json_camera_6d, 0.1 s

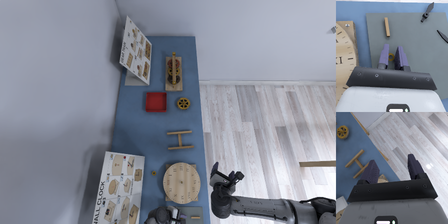R 266 281 695, 38 -39 84, 87 47 -18, 71. L 80 586 796, 76 41 50, -26 90 -35, 18. Base. Head 0 69. Camera 983, 0 -36 -93
{"right": {"position": [0.266, 0.281, 0.695], "rotation": [0.321, -0.796, -0.513, 0.867, 0.466, -0.180], "gripper": 0.071}, "left": {"position": [0.080, 0.586, 0.796], "rotation": [0.594, -0.135, -0.793, -0.259, 0.901, -0.348], "gripper": 0.018}, "base": [0.000, 0.000, 0.000], "head": [0.001, 1.202]}

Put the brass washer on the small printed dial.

{"right": {"position": [0.266, 0.281, 0.695], "rotation": [0.321, -0.798, -0.510, 0.868, 0.464, -0.180], "gripper": 0.071}, "left": {"position": [0.080, 0.576, 0.784], "rotation": [0.595, -0.134, -0.792, -0.259, 0.901, -0.347], "gripper": 0.014}, "base": [0.000, 0.000, 0.000], "head": [0.001, 1.201]}
